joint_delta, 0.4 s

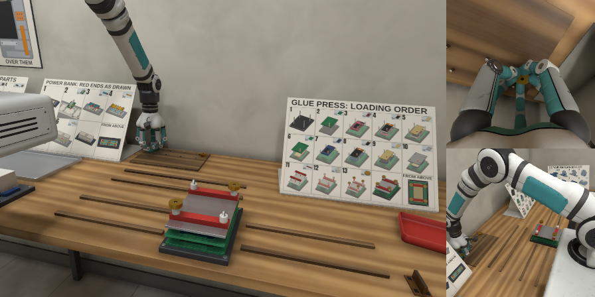R joints 1 59 80 0 42 -58, 681 -11 23, 0 0 -100, 55 83 0, 21, tips 0 -13 140, 13 -8 143, 14 16 144, -13 17 144, -13 -6 142. Torso joints 737. Base. Camera -199 -474 361, 93 19 -32, 21 -98 4

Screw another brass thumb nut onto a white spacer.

R505478513500508495486t500518487i471517471m475470468r524469470l530514471 B500500500
